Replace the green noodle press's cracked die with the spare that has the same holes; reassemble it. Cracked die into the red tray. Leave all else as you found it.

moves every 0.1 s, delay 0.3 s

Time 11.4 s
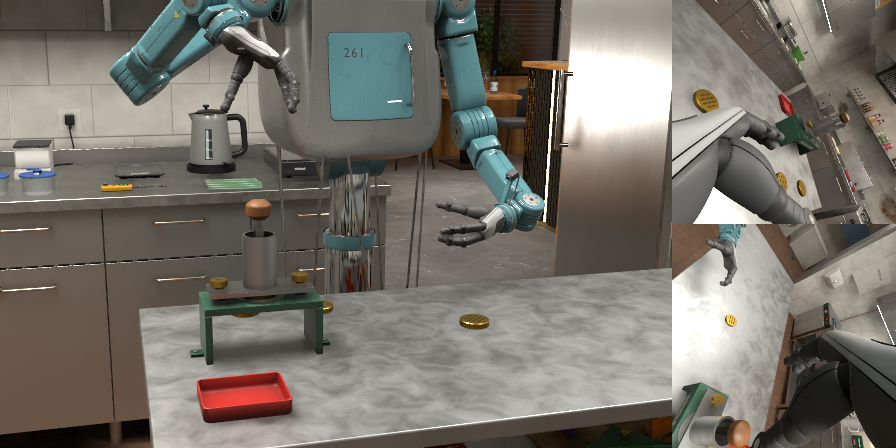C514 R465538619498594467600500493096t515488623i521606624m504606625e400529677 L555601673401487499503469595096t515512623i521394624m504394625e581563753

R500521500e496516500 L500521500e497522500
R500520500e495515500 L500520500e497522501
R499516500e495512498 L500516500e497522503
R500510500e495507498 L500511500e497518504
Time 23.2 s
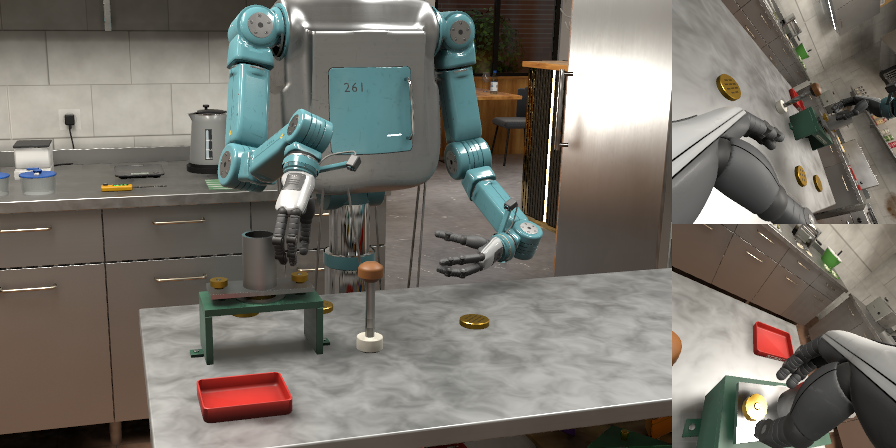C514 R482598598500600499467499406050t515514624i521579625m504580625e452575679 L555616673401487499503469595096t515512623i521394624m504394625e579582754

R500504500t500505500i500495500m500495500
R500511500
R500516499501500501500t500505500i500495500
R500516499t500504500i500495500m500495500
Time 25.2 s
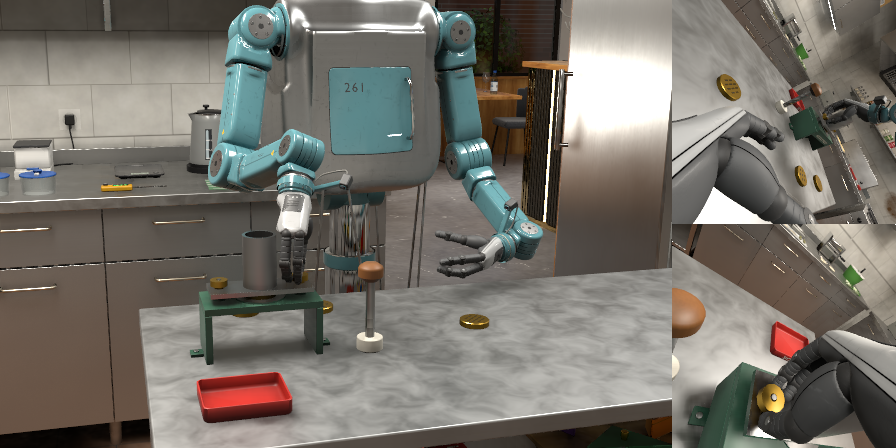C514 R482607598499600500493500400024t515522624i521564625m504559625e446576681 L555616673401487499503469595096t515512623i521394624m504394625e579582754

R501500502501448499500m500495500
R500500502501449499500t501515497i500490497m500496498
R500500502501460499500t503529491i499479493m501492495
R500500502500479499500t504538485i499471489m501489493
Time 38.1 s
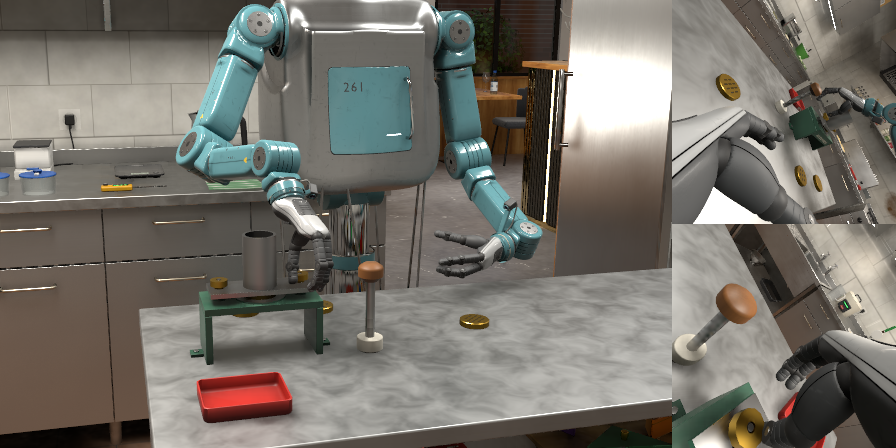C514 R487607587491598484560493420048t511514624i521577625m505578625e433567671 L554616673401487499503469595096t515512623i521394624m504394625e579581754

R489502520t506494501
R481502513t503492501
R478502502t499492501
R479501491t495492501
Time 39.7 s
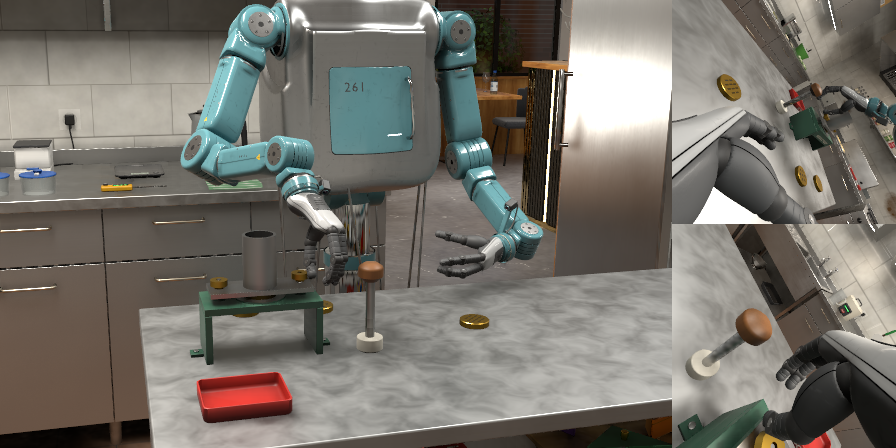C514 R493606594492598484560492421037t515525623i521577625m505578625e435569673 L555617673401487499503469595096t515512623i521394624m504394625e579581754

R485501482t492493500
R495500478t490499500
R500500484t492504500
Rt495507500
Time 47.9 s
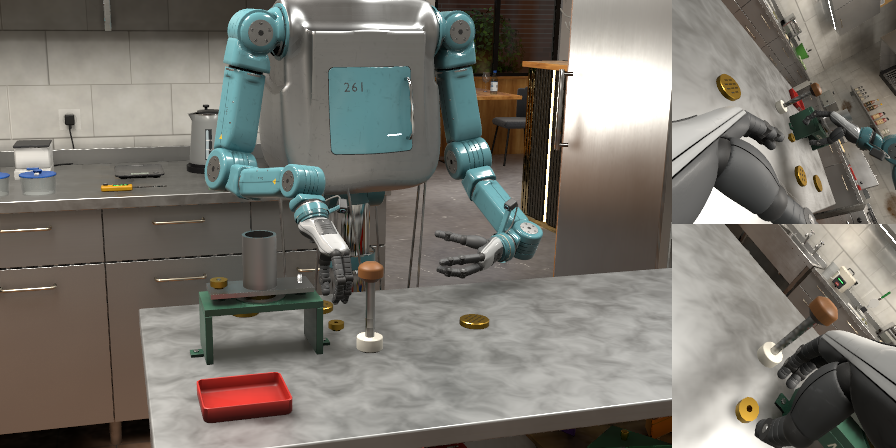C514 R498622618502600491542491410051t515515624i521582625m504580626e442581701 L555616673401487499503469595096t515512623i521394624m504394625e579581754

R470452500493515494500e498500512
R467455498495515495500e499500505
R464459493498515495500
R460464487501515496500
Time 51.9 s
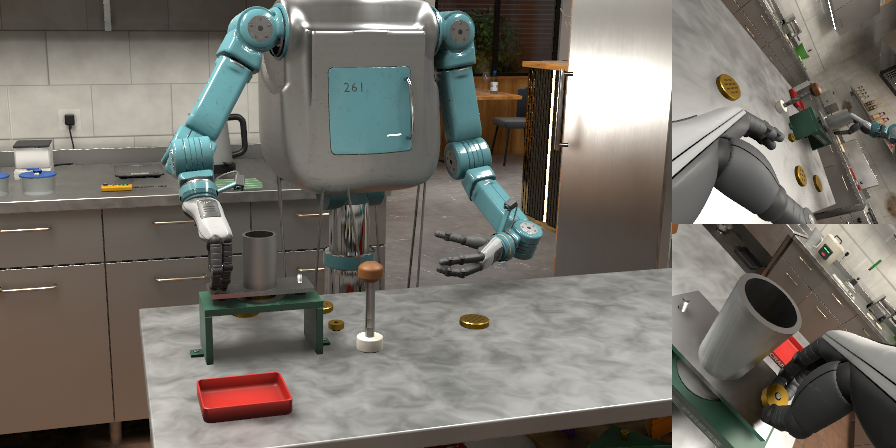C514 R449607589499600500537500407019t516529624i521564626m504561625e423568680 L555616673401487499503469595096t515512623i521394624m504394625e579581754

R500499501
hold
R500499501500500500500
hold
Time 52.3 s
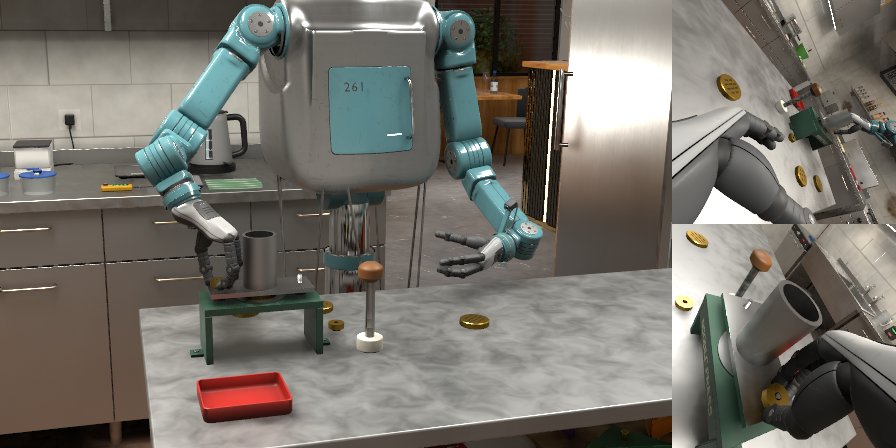C514 R450607589500600500585500448018t514529624i522564626m504561625e420559670 L555617673401487499503469595096t515512623i521394624m504394625e579581754

hold
R500500501500499500500t504532487i498476491m500489495
R500500501500497500500t501511497i499492498m500496499
R500500501501497500500t500499500i499501500m500501500
R500500501501497501500t500499500i499501500m500501500
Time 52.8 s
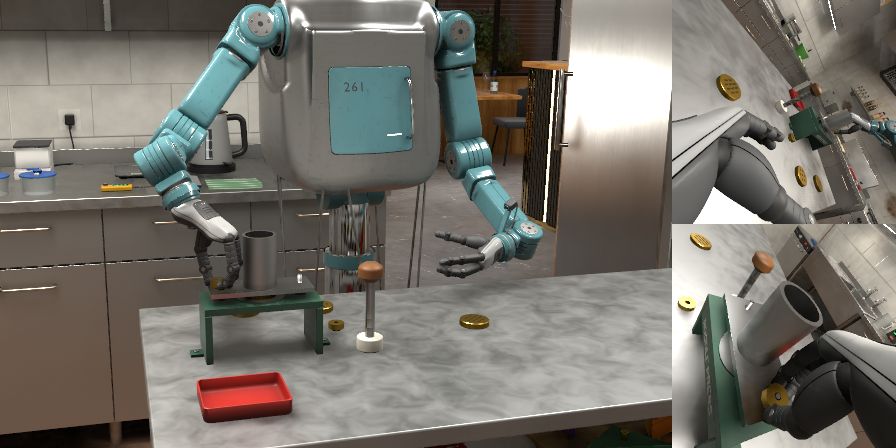C514 R450607589500600499586499449018t514529624i522564626m505561625e420559669 L555616673401487499503469595096t515512623i521394624m504394625e579581754

R500500501500496501500t500498500i500502500m500501500
R500500501500499500500t500498500i500502500m500502500
R500500501500511500500t500495499i500505499m500506499
R500500500500524500500t501491500i499510499m500512499
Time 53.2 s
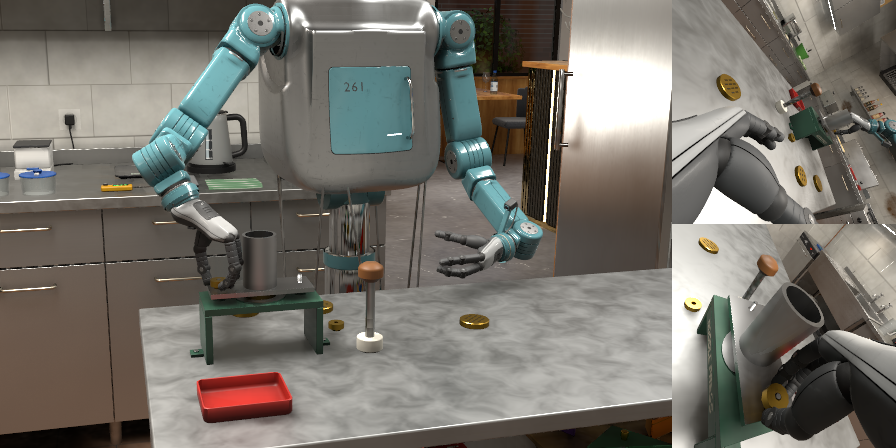C514 R449607589500600500588500453023t514527624i523566626m504563626e420558668 L555616673401487499503469595096t515512623i521394624m504394625e579581754

R500500500500530500500t501490500i499510499m500513499
R501500500500530499500t501493500i499506500m500509500
R503499498499524496500
R504498497498518492500t500499500
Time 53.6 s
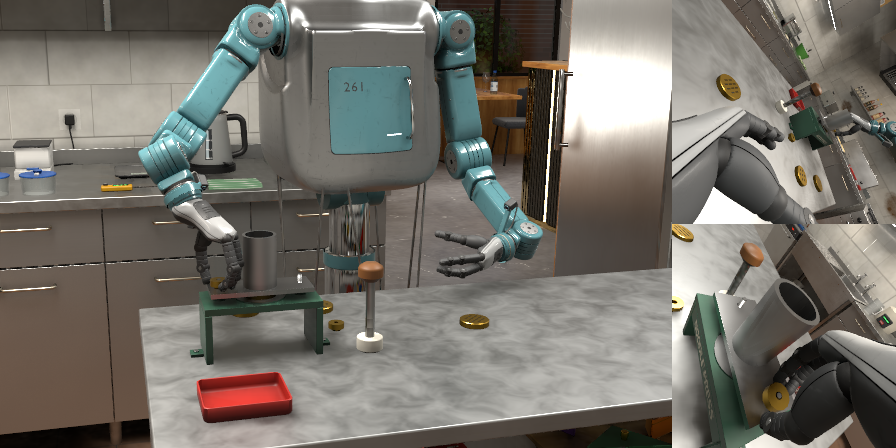C514 R449607589500600500576500435036t514521624i522573625m504572625e419560671 L555616673401487499503469595096t515512623i521394624m504394625e579581754

R498498496497514490500
R492498495497513489500
R488498491498513489500
R488499486498512491500t500501500
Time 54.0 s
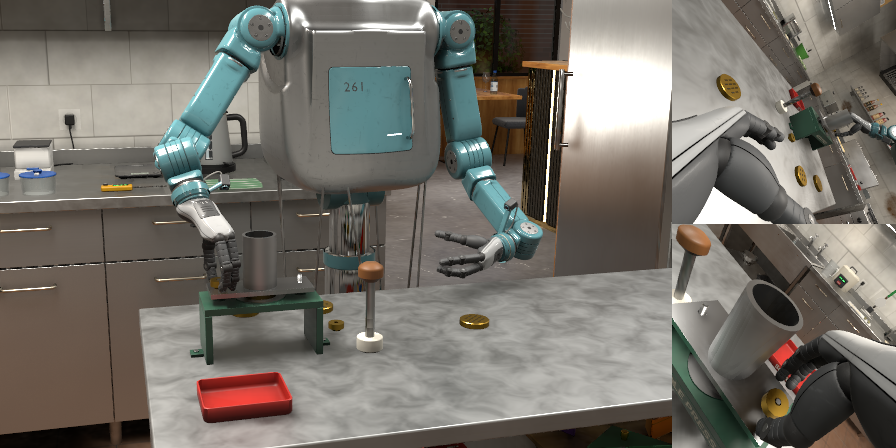C514 R451607588508600498551494414047t515516624i522577625m504578625e420565678 L555616673401487499503469595096t515512623i521394624m504394625e579581754

R495500483498508494500
R502500483499503498500
R510499484
R516499486
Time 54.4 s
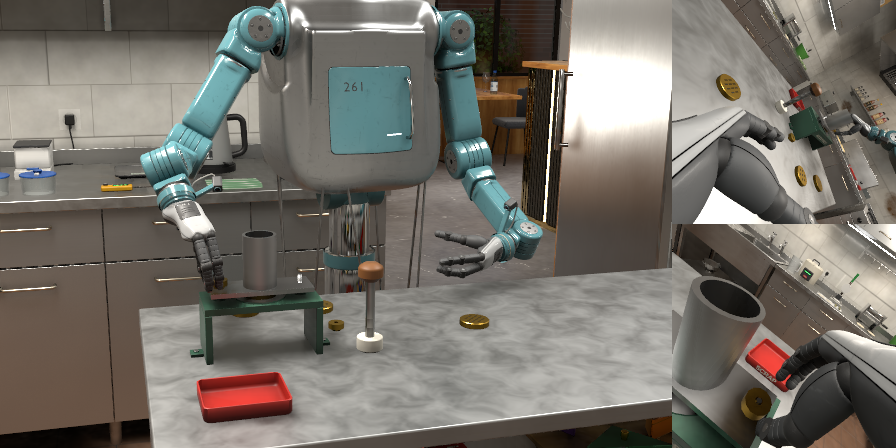C514 R447606583521597492534485407046t515516624i522577625m504578625e421567680 L555616673401487499503469595096t515512623i521394624m504394625e579581754

R520500495t502501500
R521500505t504501501
R516500515
R508502522t506496501
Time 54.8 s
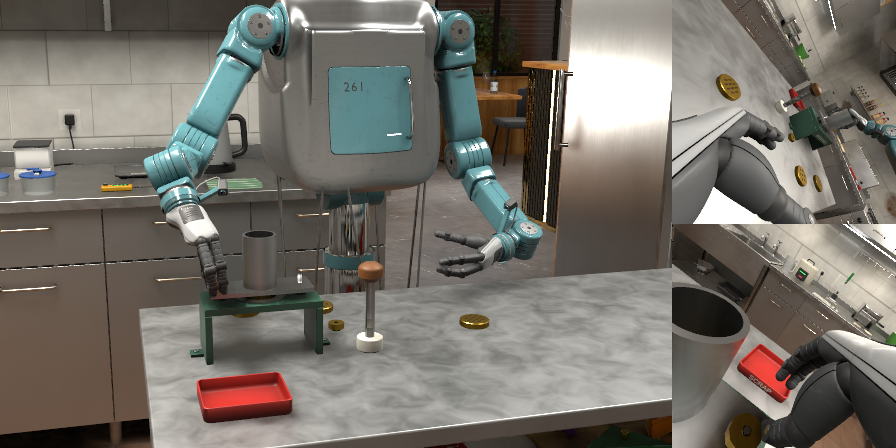C514 R451606577521597491533484407046t512516624i522577625m504578625e425566675 L555616673401487499503469595096t515512623i521394624m504394625e579581754

R496503522t505492501
R486503518t502490501e491505517
R479502508t498490501e491500508
R478501497t495491500e492496498
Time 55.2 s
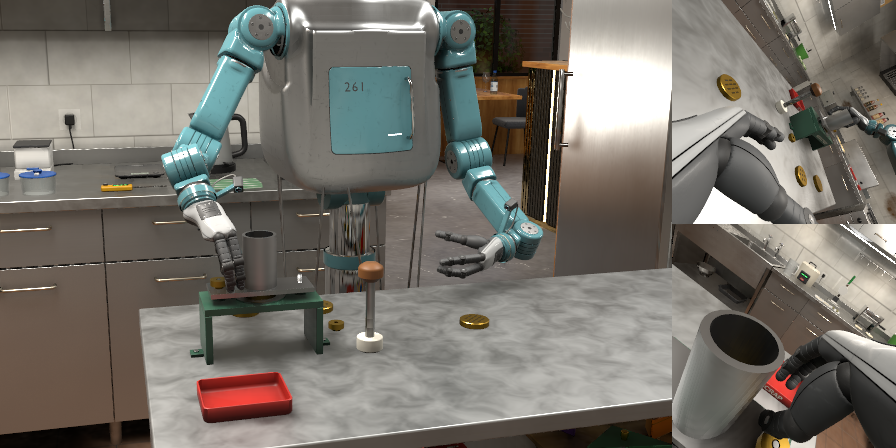C514 R456605582521597491533484407039t518523624i522577625m504578625e426569678 L555617673401487499503469595096t515512623i521394624m504394625e579581754

R482500486t493495500
R491500480t492501499
R503499480t493505500
R514499484t496508500
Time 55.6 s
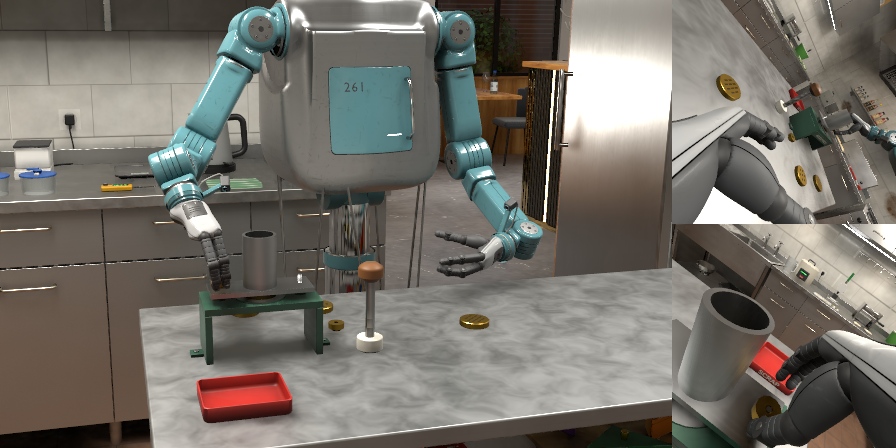C514 R449606585522597491533484407053t521509625i522577625m504578625e423569682 L555616673401487499503469595096t515512623i521394624m504394625e579581754

R520499494t500508500
R521500505t503507500
R516501515t507504500
R508502522t508499500
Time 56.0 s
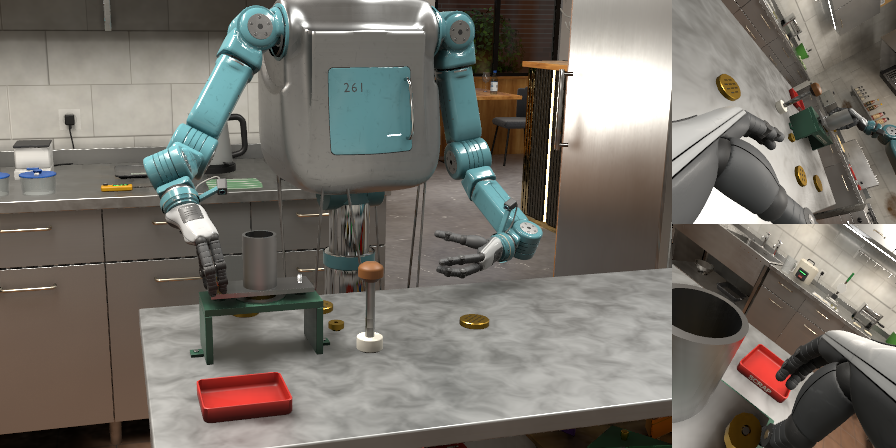C514 R451606577521597491533484407050t509513624i522577625m504578625e425566675 L555616673401487499503469595096t515512623i521394624m504394625e579582754

R497502523t508494501
R486503519t505490501
R478503508t501487502
R476502498t496487502
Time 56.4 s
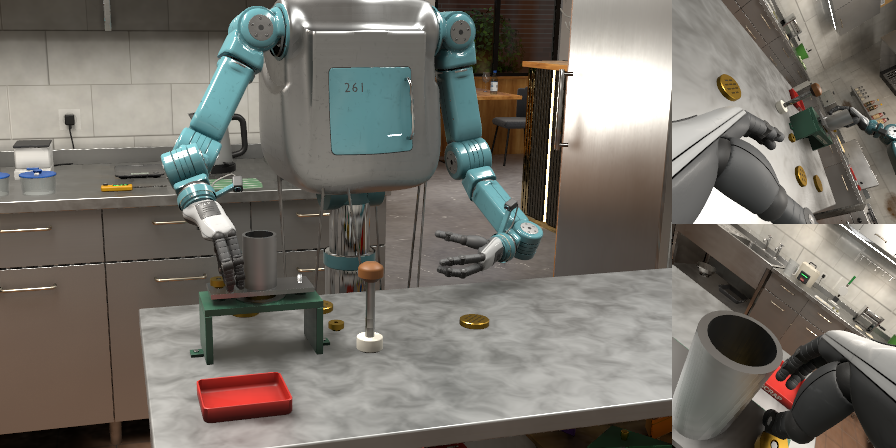C514 R456605582521597491533484407036t515526623i522577625m504578625e426569678 L555617673401487499503469595096t515512623i521394624m504394625e579582754

R481502487t491489501
R489500480t490497500
R496500485t491503499
Rt494507500
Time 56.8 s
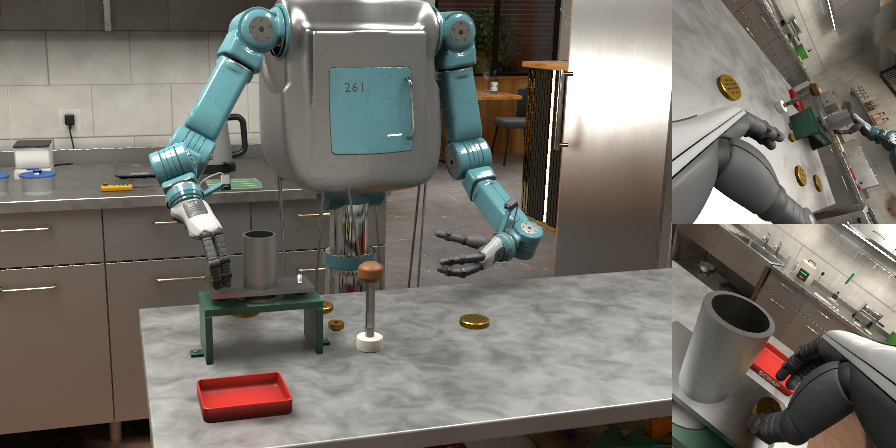C514 R449605585522597491533484407052t523511625i522577625m504578625e422569682 L555616673401487499503469595096t515512623i521394624m504394625e579582754

Rt497507500
Rt501506500
R500500499t503504500
R507500494
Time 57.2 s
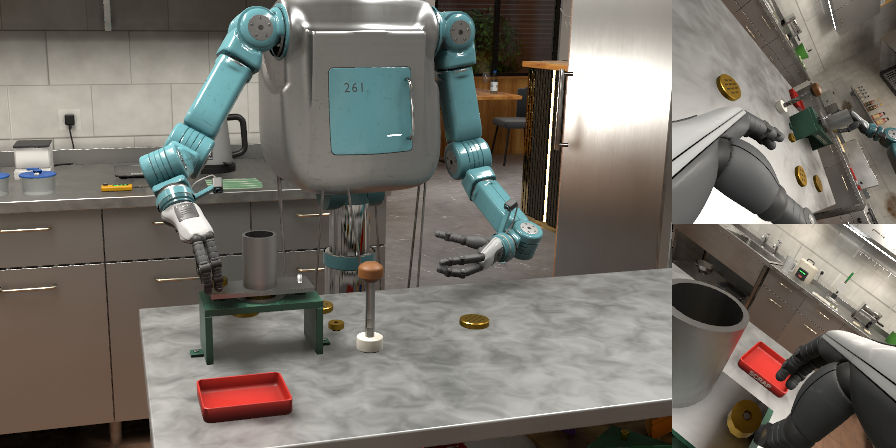C514 R448605580521597491533484407051t513511624i522577625m504578625e423566677 L555616673401487499503469595096t515512623i521394624m504394625e579582754

R514500490
R520499495
R522500505t504501500
R517500515t506500500
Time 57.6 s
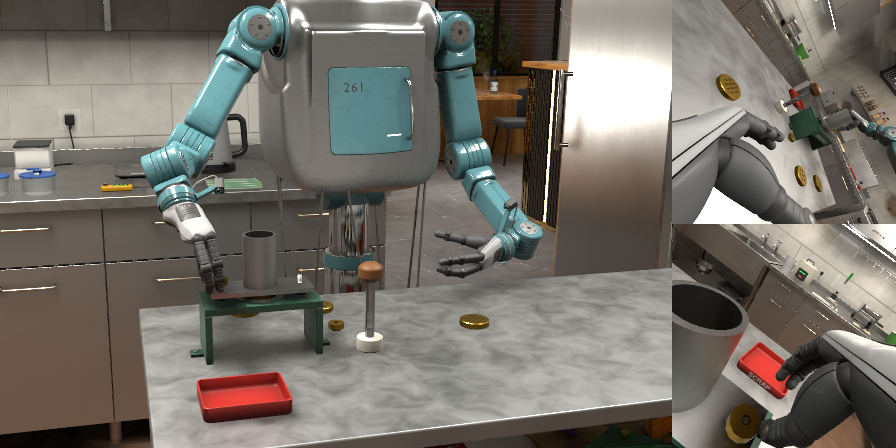C514 R449605578521597491533484407047t512515624i522577625m504578625e423566676 L555616673401487499503469595096t515512623i521394624m504394625e579582754

R508502522t507497501
R496502522t505493501
R486503518t502491501
R479502507t498490501
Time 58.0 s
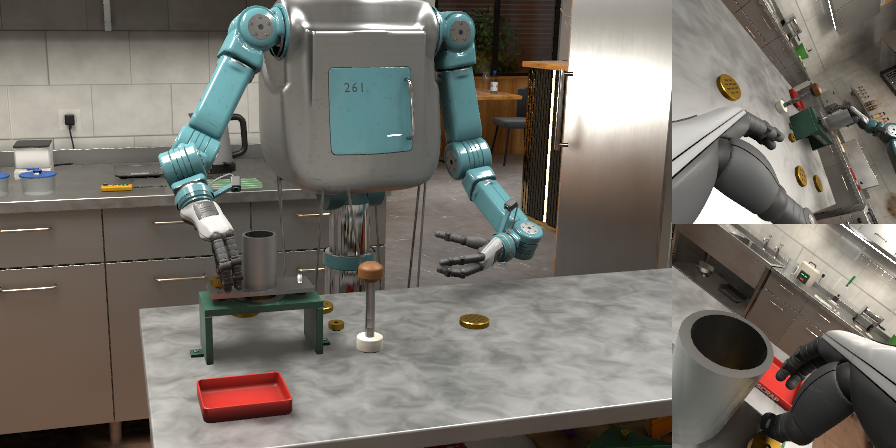C514 R456604580521597491533484407039t515523623i522577625m504578625e426568676 L555617673401487499503469595096t515512623i521394624m504394625e579582754

R478502497t495491501
R483500486t493495500
R492500480t492500500
R504500479t494504499
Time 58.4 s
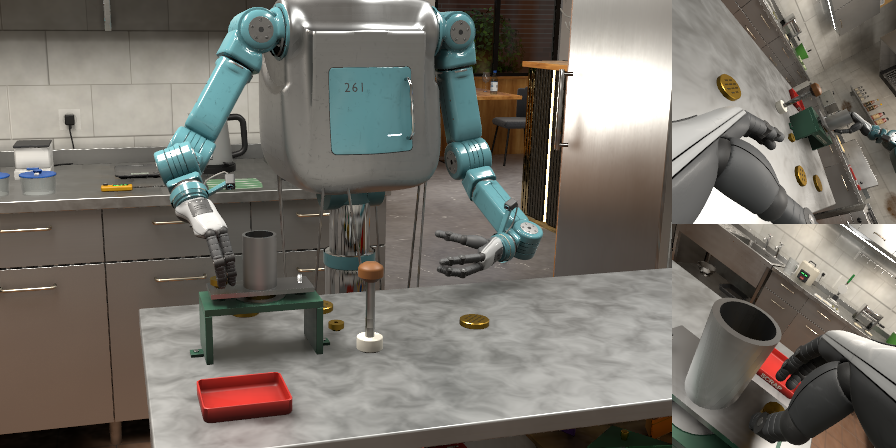C514 R451605586522597491533484407049t522514625i522577625m504578625e422569682 L555616673401487499503469595096t515512623i521394624m504394625e579582754

R514500484t497507500
R520500495t500507500
R521499505t503507500
R517500515t507506500
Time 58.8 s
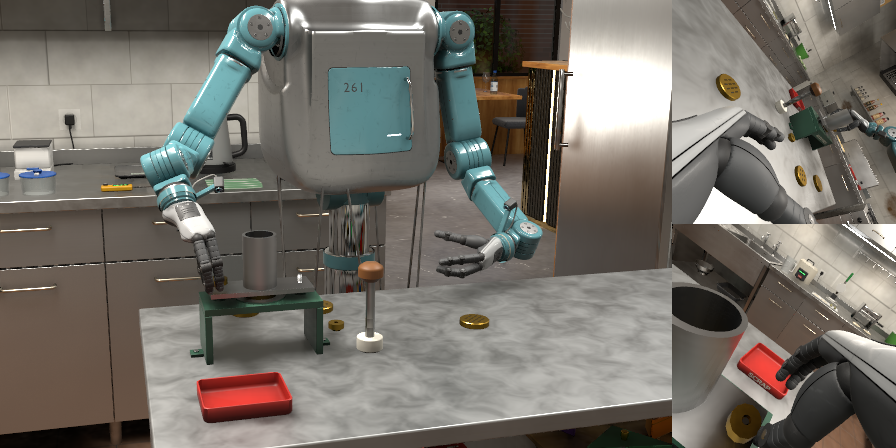C514 R449605578521597491533484407053t511510624i522577625m504578625e423566676 L555616673401487499503469595096t515512623i521394624m504394625e579582754

R510502522t509501500
R501503525t509495501e496509522
R492503524t506491502e493507522
R483503517t502489502
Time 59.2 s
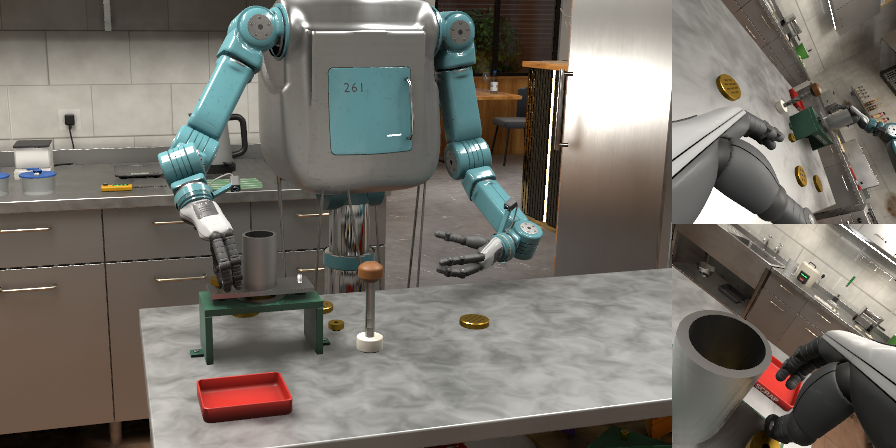C514 R456604580521597491533484407037t511525623i522577625m504578625e425567676 L555617673401487499503469595096t515512623i521394624m504394625e579582754

R479501508t499492501
R485500502t497498500
hold
hold
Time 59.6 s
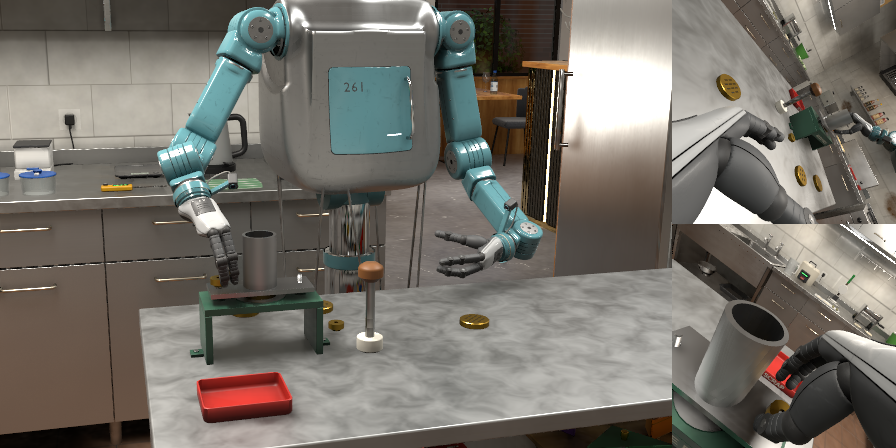C514 R452605588521597491533484407046t518517625i522577625m504578625e422570684 L555616673401487499503469595096t515512623i521394624m504394625e579581754

hold
R501502501503504506500t499506500i500495500m500496500
R502503501506508512500
R503502500507510514500i500495500m500496500
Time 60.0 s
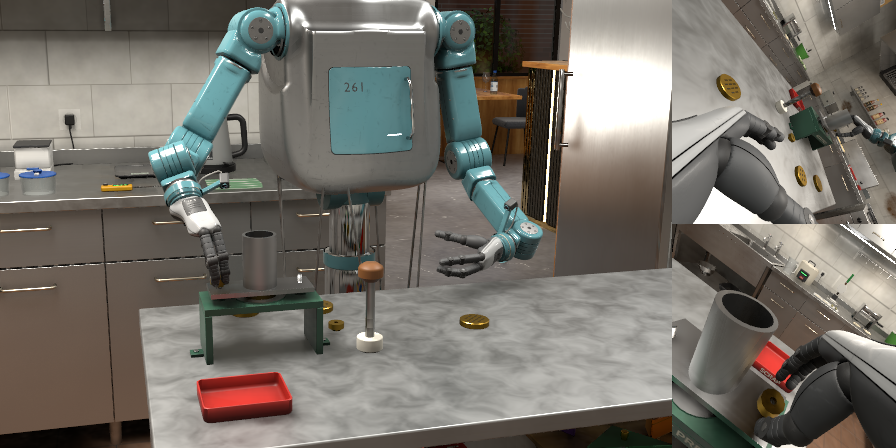C514 R449605588521597491533484407047t516515625i522577625m504578625e420569685 L555616673401487499503469595096t515512623i521394624m504394625e579581754

R503501500507509513500t500505500i500495500m500496500
R502501500504506509500t500505500i500495500m500496500
Rt500505500i500495500m500496500
Rt500505500i500495500m500496500
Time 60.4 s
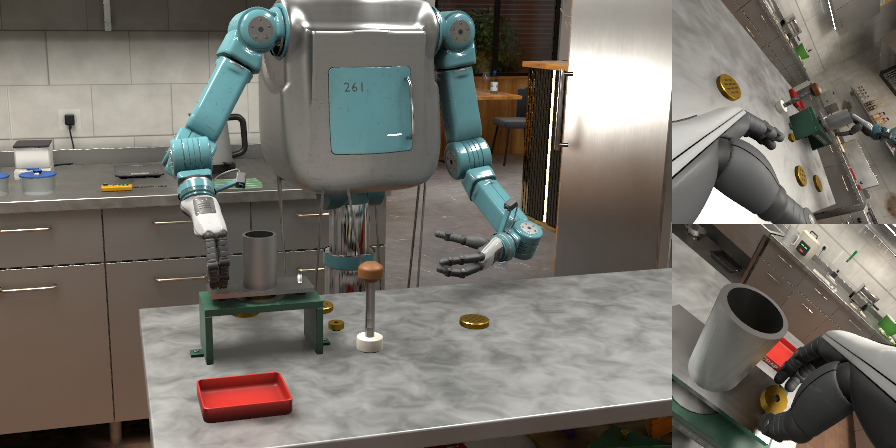C514 R450606589505600498524496403037t515521625i521572625m504574625e423569683 L555616673401487499503469595096t515512623i521394624m504394625e579581754

Rt500505500i500495500m500496501
Rt500501500i500499500m500496501
Rm500495500
Rm500494499
